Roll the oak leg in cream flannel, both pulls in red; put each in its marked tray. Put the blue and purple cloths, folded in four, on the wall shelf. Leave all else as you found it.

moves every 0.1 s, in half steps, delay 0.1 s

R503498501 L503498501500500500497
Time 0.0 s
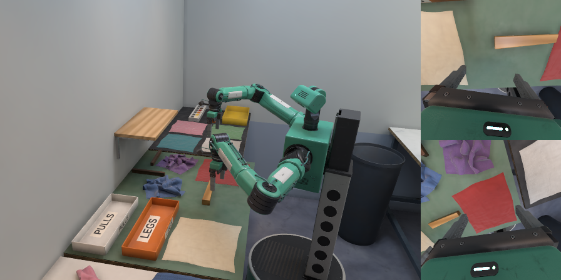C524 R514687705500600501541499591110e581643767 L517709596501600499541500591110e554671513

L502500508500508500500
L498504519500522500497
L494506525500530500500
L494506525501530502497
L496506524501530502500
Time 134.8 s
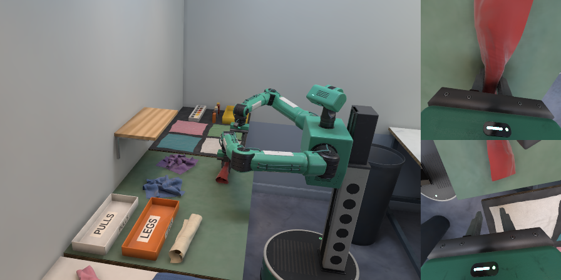C524 R554717734499600500402500520040e613659807 L535742686500600500598500480027e544674594

L501492497
L501488497
L501484497
L501480497
L501476497
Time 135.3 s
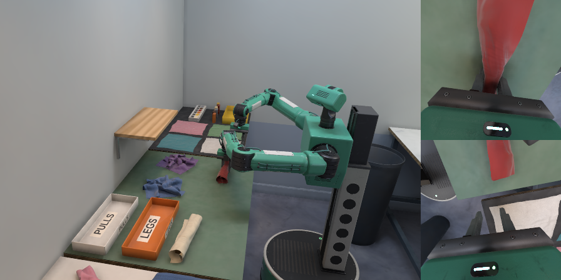C524 R554717734499600500402500520040e613659807 L535739686500600500598500480027e544673594

L500472496
L499472494
L499472494e502484499
L498472492e503480496
L496472488e503484492
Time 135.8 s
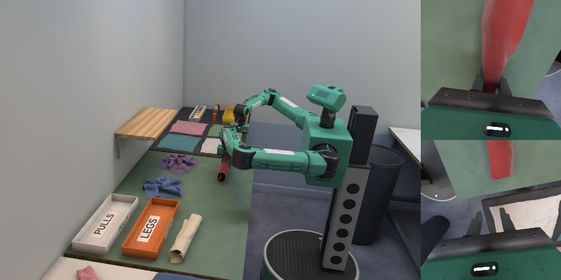C524 R554717733500600500402500520040e613659807 L534732685500600500598500480027e545668593

L493474486e503490487
L489472478e503494483
L487470473e504492480
L484468468
L482468464
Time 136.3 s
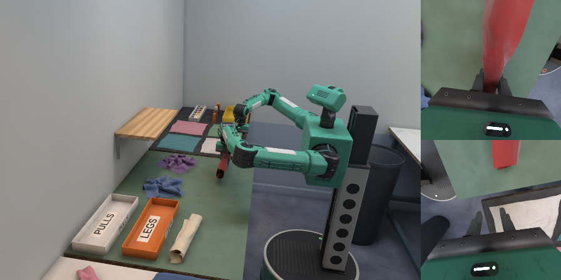C524 R554717733499600500402500520040e613659807 L531725679500600500598500480027e546665587

L481468462
L486474471
L493486486
L500496496
hold
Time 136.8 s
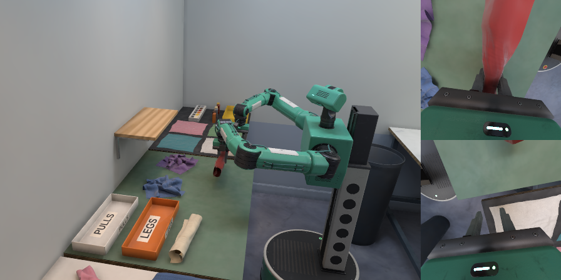C524 R554717733499600500402500520040e613659807 L527719673501600500598499480027e547663582

hold
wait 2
B500501500
B500502499
B500503498
B500504498
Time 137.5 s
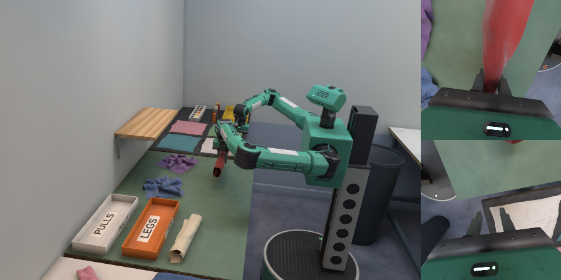C524 R555717733499600500402500520040e613659806 L527719672500600500598500480027e547663582

B500505498
B501506497
B501507497
B500508496
B500508496
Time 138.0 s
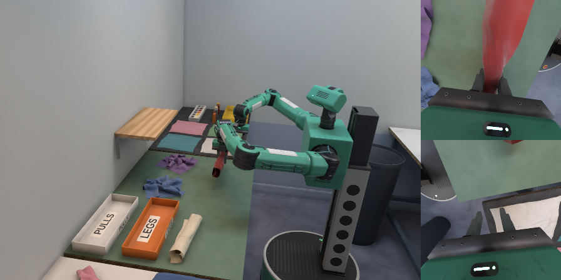C524 R554717731500600500402500521040e614659803 L526719671501600500598499479027e545663580

B501509496
B501509496
B500510495
B500510495
B501510495
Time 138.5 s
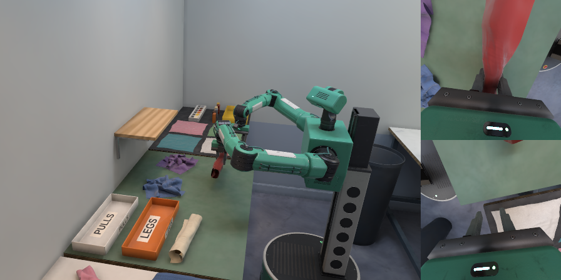C524 R555717728500600500403500523040e615659799 L525719668500600500597499477027e542663577

B501510495
B500511495
B500511495
B501510495
B501510496
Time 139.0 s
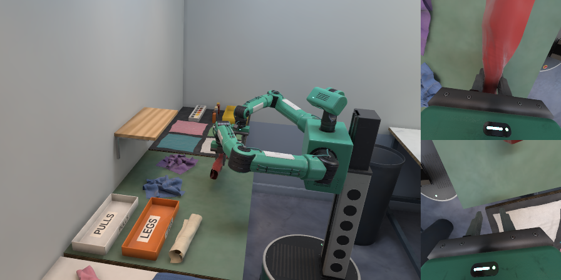C524 R554717724499600500403499525040e616659795 L524719665500600500597500475027e539663574

B500509496
B500509495
B501509496
B501508496
B500507497
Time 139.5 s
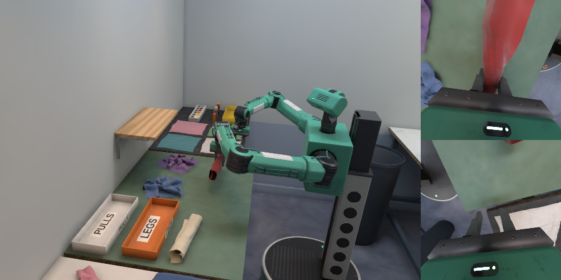C524 R554717722499600500403500526040e617659791 L523719663500600500597500474027e537663571

B500506497
B500505497
B500505498
B500504499
B500502499
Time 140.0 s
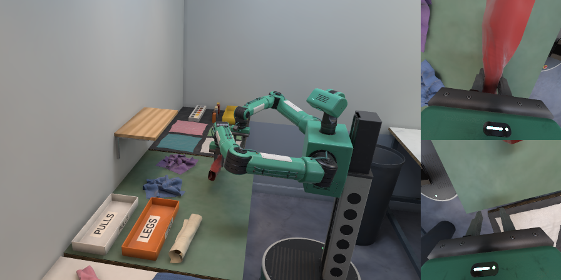C524 R554717720499600500404500527040e617659788 L522719661500600500596500473028e535663569

B500501499
hold
B500501499
B500502499
B500503499
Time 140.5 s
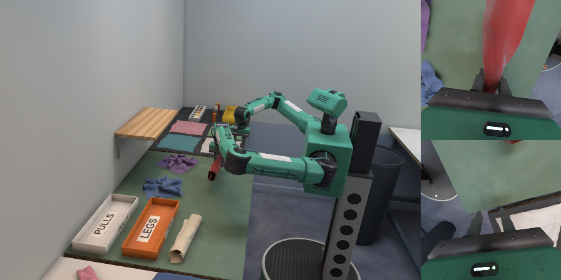C524 R554717720499600500404500527040e618659788 L522719661500600500596500473028e535663569

B501504499
B501505498
B500506497
B500507496
B500507496
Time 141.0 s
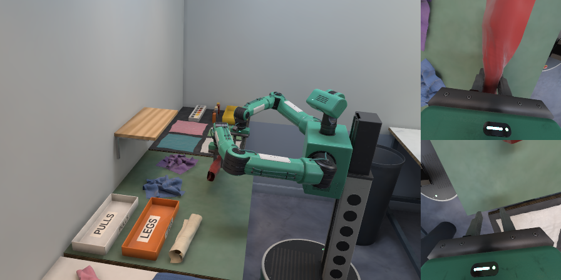C524 R554717718499600500404500528040e618659786 L521719660500600500596500472028e533663568

B500508496
B501509496
B501510496
B501510496
B500510495
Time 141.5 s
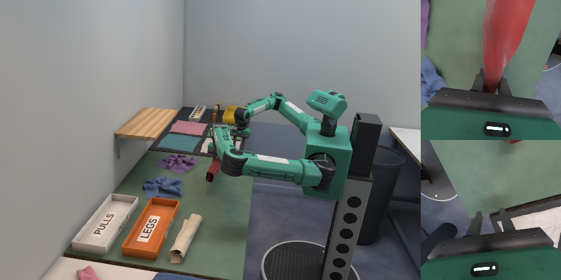C524 R553717715500600500405500530040e619659782 L520719657500600500595499470028e530663565

B500510495
B500510495
B501510495
B501510495
B501510495
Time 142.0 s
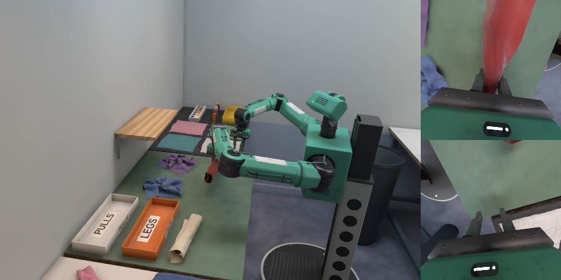C524 R553717712499600500405500532040e620659777 L519719655500600500595500468028e527663562

B500510496
B500509496
B500508496
B501507496
B501507497
